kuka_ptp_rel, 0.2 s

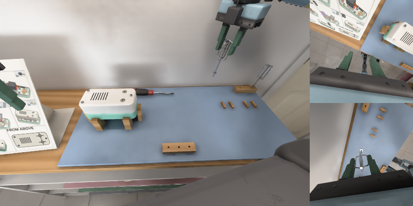R joints 148 52 -101 85 -72 105 -75, 521 -353 253, 0 0 -100, -94 -33 0, 36. L joints 153 52 -103 110 -64 98 57, 439 259 230, -1 0 -100, 0 -100 0, 50. Torso joints 405. Base. Head -15 48. Camera 190 -20 429, 65 -17 -74, -26 -97 0

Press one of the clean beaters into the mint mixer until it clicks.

R: PTP_REL {A1 0.47, A2 -5.70, A3 1.43, A4 0.67, A5 2.71, A6 -0.43, A7 -2.02}
R: GRIP(26.2)
L: PTP_REL {A1 0.01, A2 -0.02, A3 0.00, A4 0.05, A5 0.01, A6 -0.02, A7 0.07}
